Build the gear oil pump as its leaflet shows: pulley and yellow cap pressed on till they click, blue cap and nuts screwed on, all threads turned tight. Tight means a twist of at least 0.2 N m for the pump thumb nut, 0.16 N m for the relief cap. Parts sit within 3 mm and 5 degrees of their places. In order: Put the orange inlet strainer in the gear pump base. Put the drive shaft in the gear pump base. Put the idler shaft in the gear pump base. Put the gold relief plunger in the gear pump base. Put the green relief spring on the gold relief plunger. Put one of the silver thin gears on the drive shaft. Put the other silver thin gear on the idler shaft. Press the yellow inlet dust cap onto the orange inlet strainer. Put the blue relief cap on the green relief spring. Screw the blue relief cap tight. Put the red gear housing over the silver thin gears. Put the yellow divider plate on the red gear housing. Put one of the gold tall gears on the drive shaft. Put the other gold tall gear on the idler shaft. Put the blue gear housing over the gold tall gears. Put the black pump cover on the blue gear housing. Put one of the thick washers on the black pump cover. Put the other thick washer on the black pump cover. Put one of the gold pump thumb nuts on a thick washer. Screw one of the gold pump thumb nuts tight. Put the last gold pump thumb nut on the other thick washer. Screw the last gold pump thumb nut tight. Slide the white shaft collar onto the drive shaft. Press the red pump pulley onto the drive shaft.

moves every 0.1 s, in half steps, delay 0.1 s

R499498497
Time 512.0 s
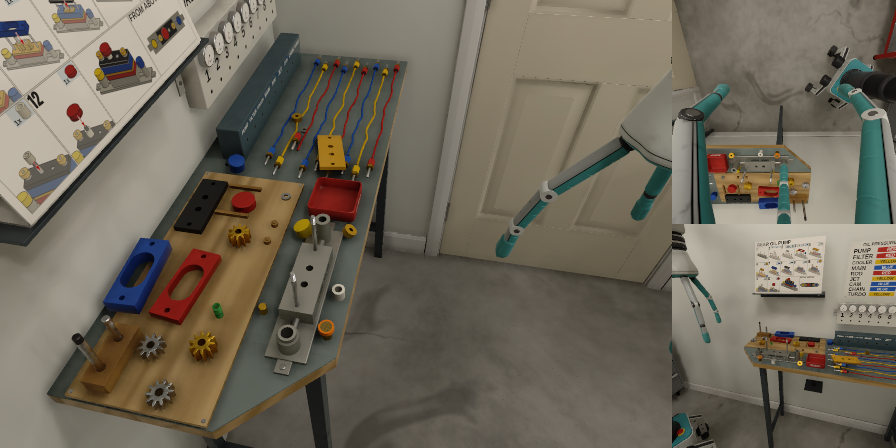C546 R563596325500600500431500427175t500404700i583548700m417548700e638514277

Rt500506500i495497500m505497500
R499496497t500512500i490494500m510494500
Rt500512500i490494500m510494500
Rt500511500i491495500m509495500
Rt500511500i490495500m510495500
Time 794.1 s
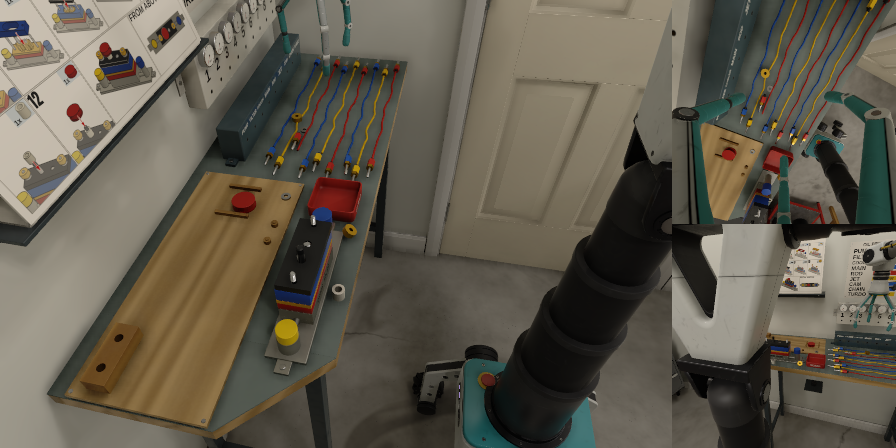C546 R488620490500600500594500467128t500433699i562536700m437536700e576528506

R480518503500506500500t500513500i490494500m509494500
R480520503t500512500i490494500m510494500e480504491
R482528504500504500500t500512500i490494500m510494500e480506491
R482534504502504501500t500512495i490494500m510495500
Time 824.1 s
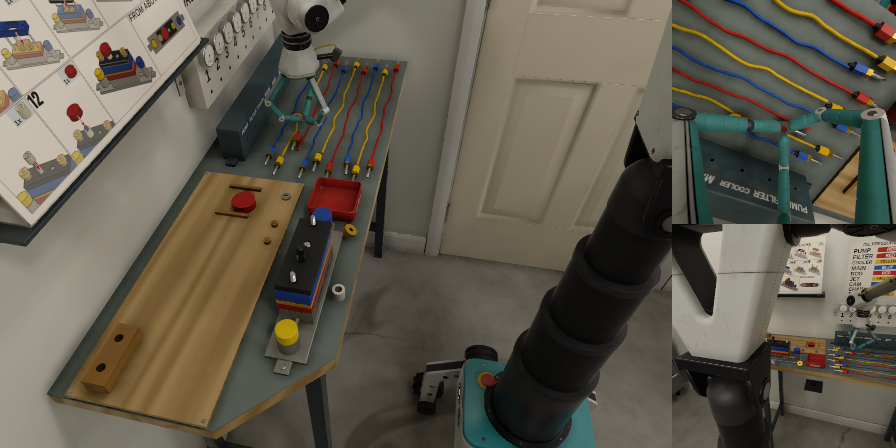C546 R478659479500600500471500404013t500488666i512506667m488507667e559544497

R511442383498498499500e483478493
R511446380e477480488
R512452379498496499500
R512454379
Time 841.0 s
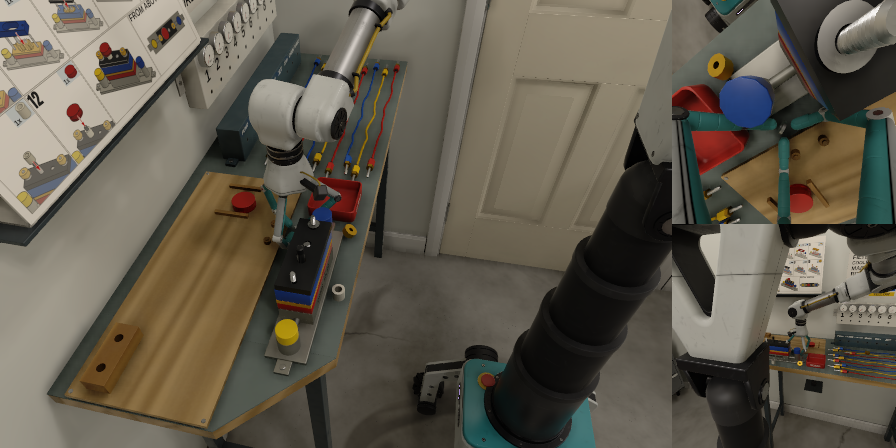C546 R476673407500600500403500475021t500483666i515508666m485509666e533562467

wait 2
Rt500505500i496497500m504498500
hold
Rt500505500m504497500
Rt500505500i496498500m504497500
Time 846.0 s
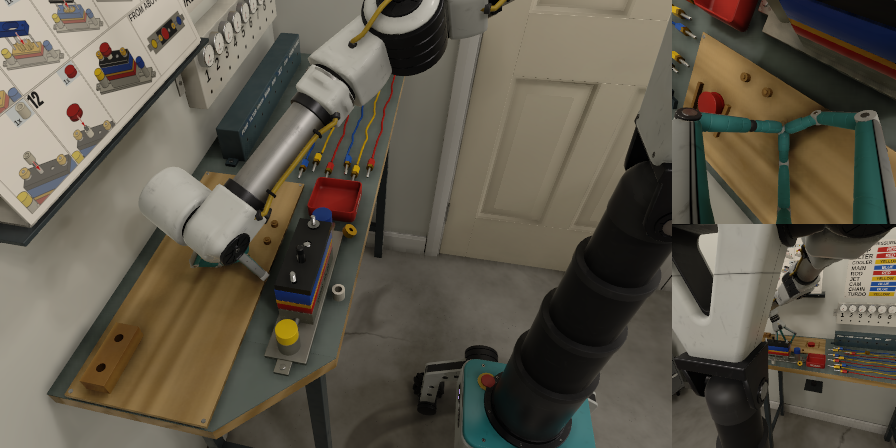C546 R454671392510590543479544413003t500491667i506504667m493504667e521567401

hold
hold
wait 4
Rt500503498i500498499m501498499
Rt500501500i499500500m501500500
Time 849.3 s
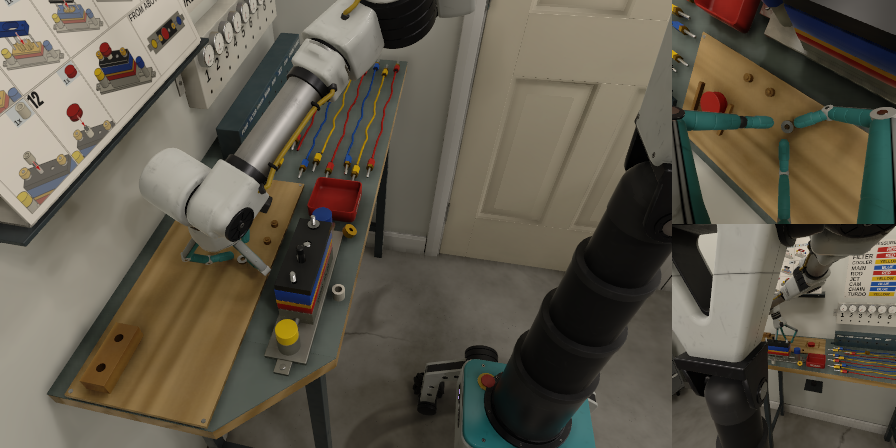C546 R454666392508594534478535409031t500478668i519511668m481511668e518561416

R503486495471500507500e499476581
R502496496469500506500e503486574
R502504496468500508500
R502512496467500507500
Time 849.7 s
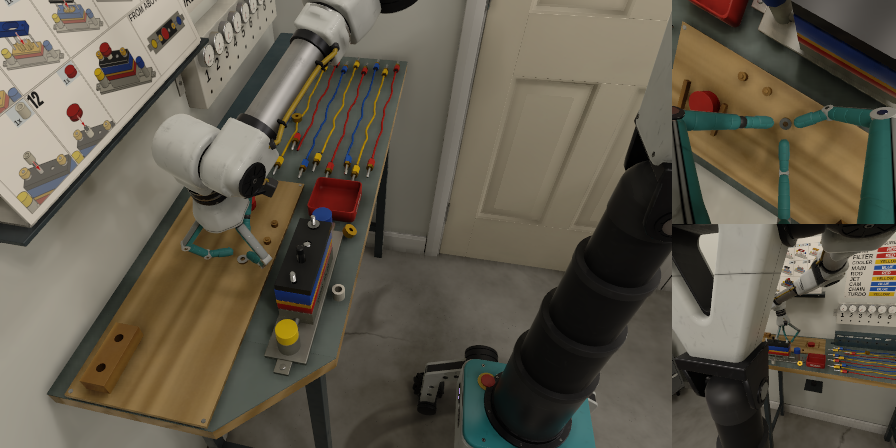C546 R454666390504598517477517404031t500478668i519511668m481511668e518557430

R502518496467500507500
R502518496472500505500
R502512496484500505500
hold
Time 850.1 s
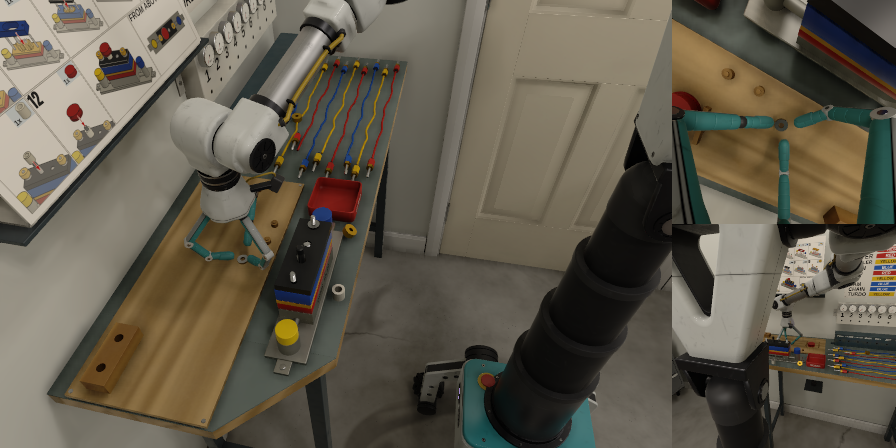C546 R454669389501600500476501403031t500478668i519511668m481511668e521560440

hold
hold
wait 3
R499500497
hold
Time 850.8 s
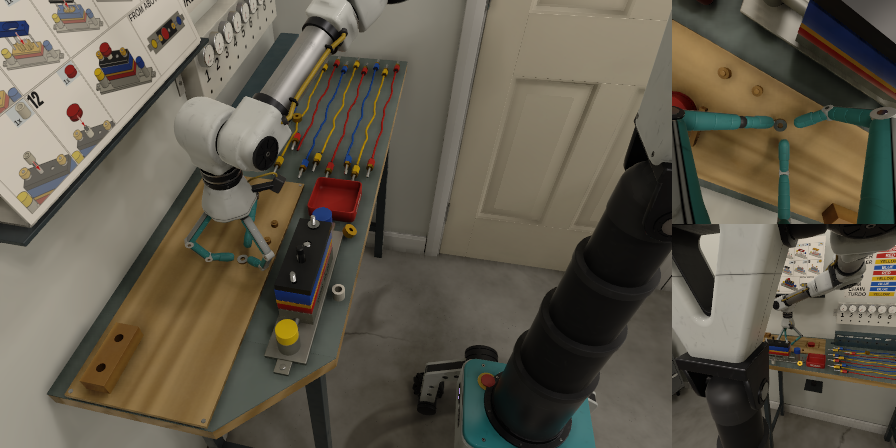C546 R454669389500600500477500403031t500478668i519511668m481511668e521560441

hold
hold
R504498497
hold
hold
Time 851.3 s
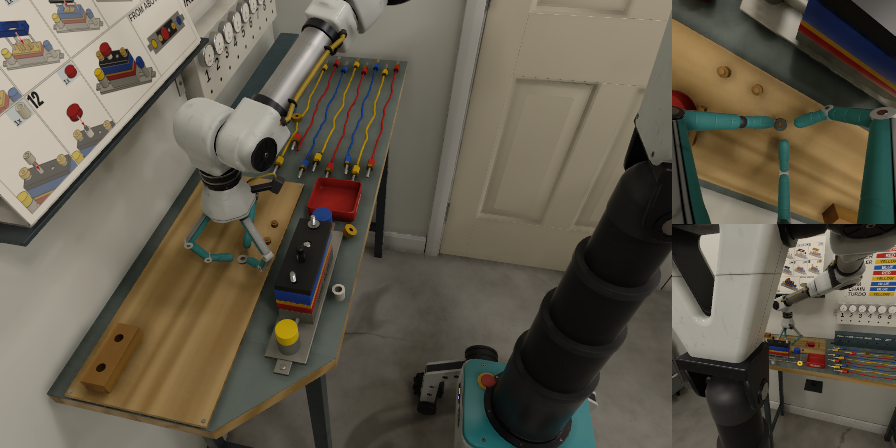C546 R454669388500600500477500403031t500478668i519511668m481511668e521560440

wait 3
R496498503
R493498508
R494502506
R499508502
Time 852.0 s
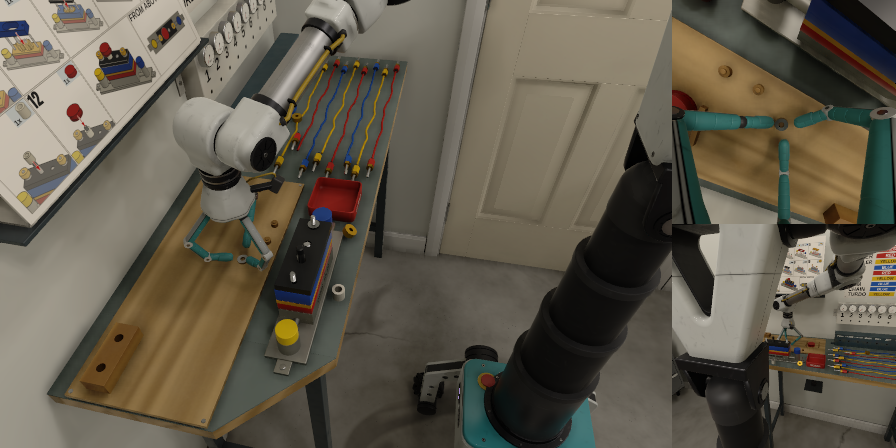C546 R453669389500600500477500403031t500478668i519511668m481511668e521560440

R501512498
R501514498
R501512498
R503510499
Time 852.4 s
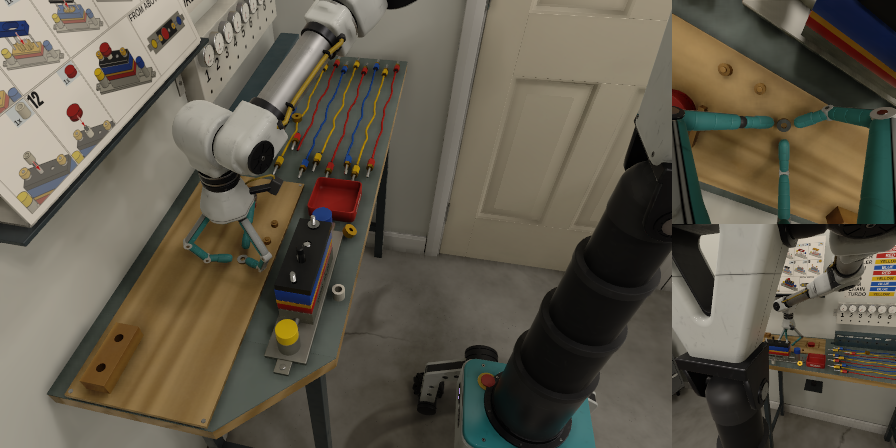C546 R453672390500600500477500403031t500478668i519511668m481511668e521562439

hold
hold
hold
hold
R501500498
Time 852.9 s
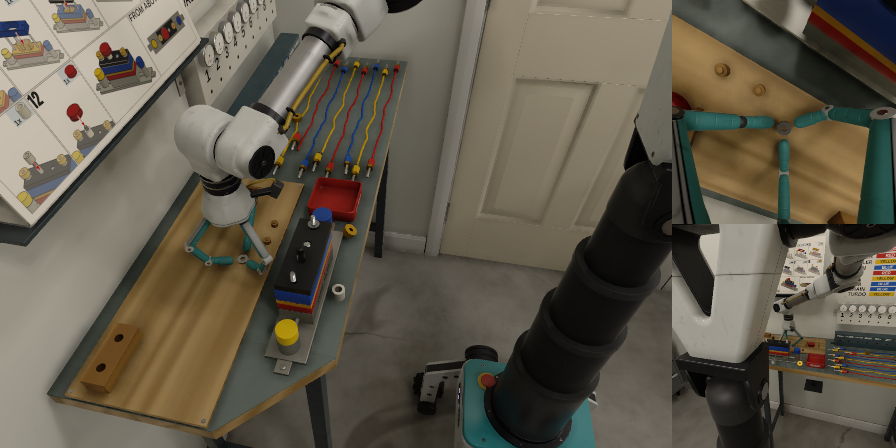C546 R453673390500600500477500403031t500478668i519511668m481511668e521562439

R501502498
R501506498
R502506496
hold
R502498496
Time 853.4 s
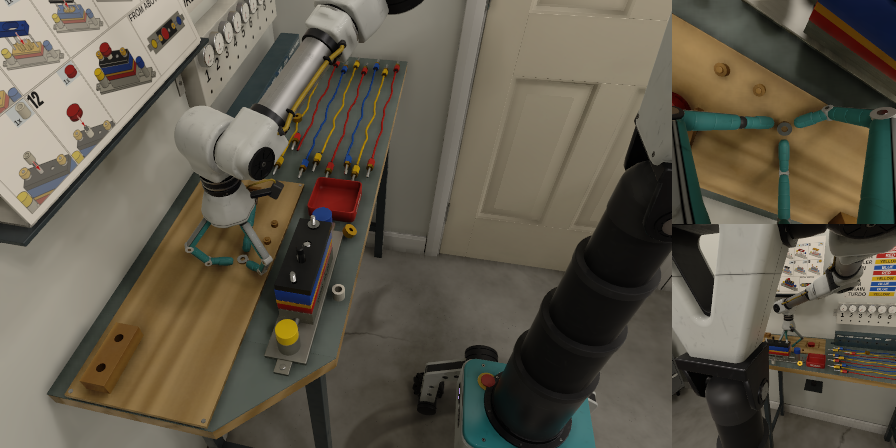C546 R453673390500600500476500403030t500479667i519511668m481511668e521563438

hold
Rt500499501i501500500
hold
hold
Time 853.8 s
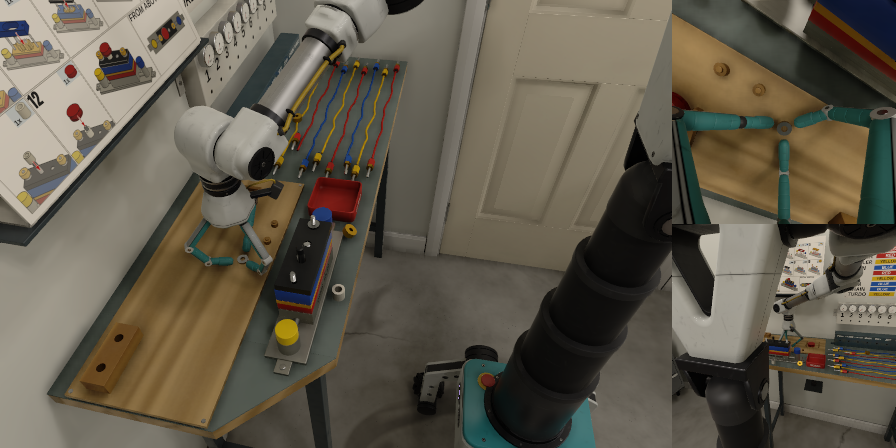C546 R453673390500600500477500403031t500478667i519511668m481511667e521563438

Rt500500501
Rt500505501i495498500m504497500
Rt500505500
Rt500505500i495498500m504498500
Rt500505500i496497500m504498500
Rt500505500i496497500m504498500
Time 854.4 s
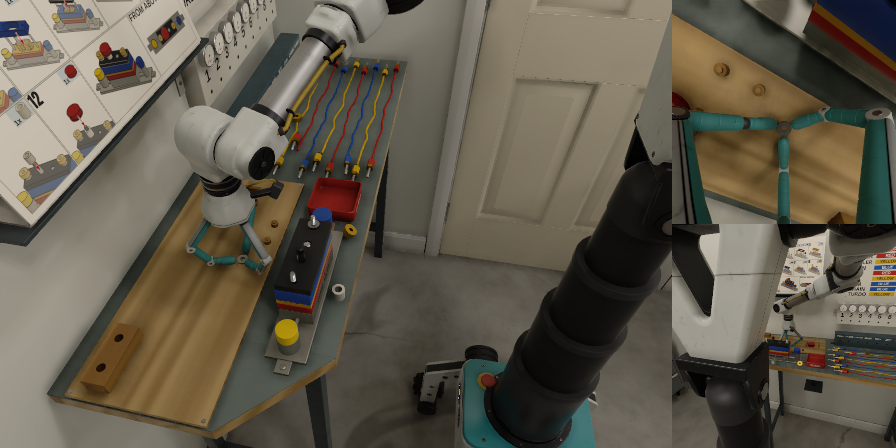C546 R453673390500600500477500403021t500483667i514509668m485508667e521563439

Rt500505500i496497500m504498500
Rt500500501i499500500m501500500
Rt500502499i497498498m503498498
Rt500503498i495497497m505497497
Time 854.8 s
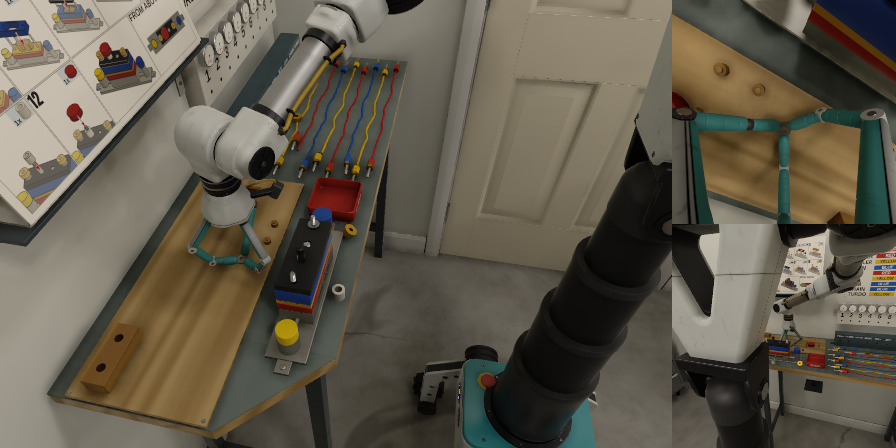C546 R453673390500600500477500403015t500487668i512507668m487507668e521563439

hold
Rt500504498
hold
hold
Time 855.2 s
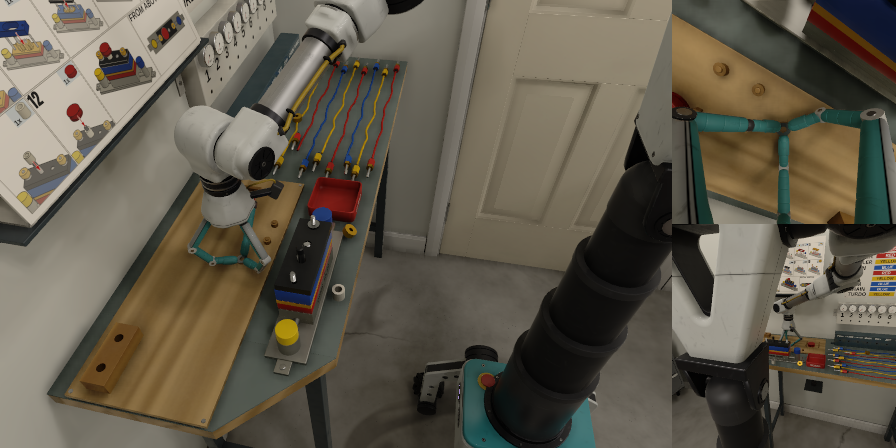C546 R453673390500600500477500403013t500489666i511506667m488507667e521563439

R501494498
R503490499
R503484499
R503478499
R501472498
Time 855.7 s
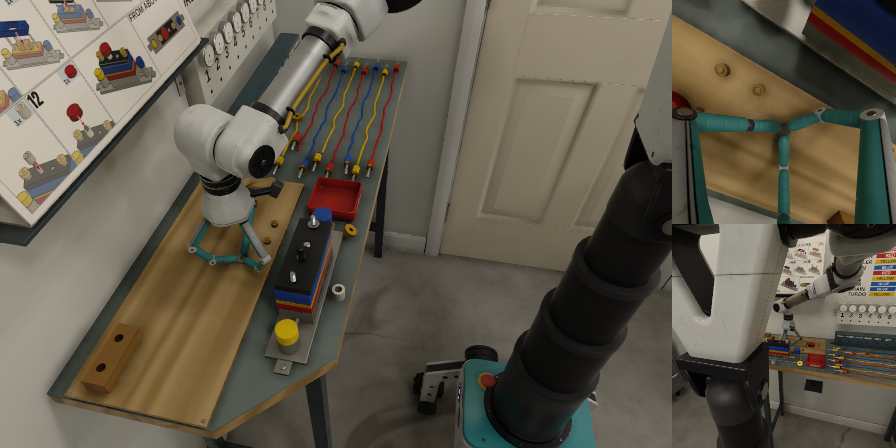C546 R453672390500600500477500403013t500489666i511506667m488507667e521562440

R502470496
R503462495500502500500
R508454489500504500500
R518440480500510500500
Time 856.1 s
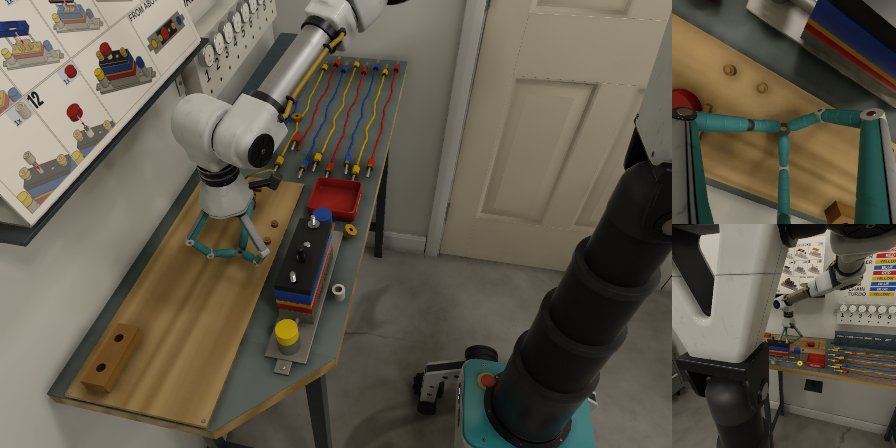C546 R453667389500600500476500403013t500489666i511506667m488507667e521559442

R525430470500514500500e497460519
R534428462500518500500e494456515
R537428457501520498500
R542434452499522497500
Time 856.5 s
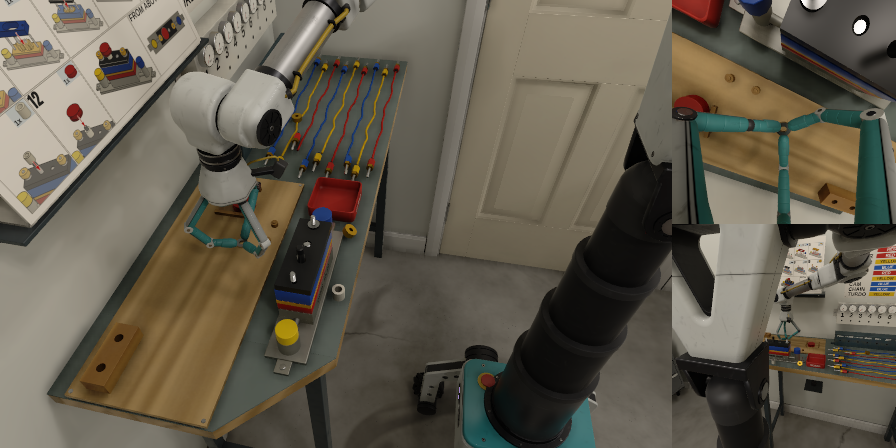C546 R457656385500600500468500405013t500489666i511506667m488507667e520551445

R543436451498522499500
R548442446500524500500
R549448443500526500500
R552458437501528498500
